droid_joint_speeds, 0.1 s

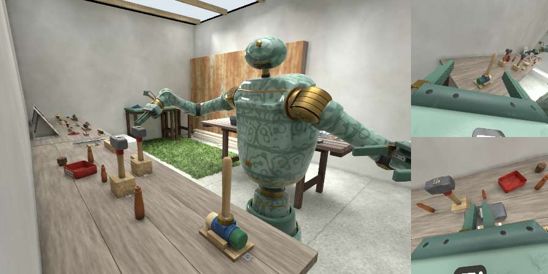R joints 52 64 -30 112 -138 71 1, 594 -333 272, 77 24 -59, 29 -96 -1, 14. L joints -44 24 85 111 -66 93 -92, 205 528 298, 90 -44 -7, -43 -90 6, 110. Torso joints 290. Base. Camera 699 768 452, -38 -89 -23, -92 39 0

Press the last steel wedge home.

[-0.12, -0.02, 0.00, 0.01, -0.06, -0.11, 0.06, 0.87, 0.00, 0.00, 0.00, -0.01, 0.00, 0.00, 0.00, 0.00, 0.000, 0.000, 0.000, 0.00]
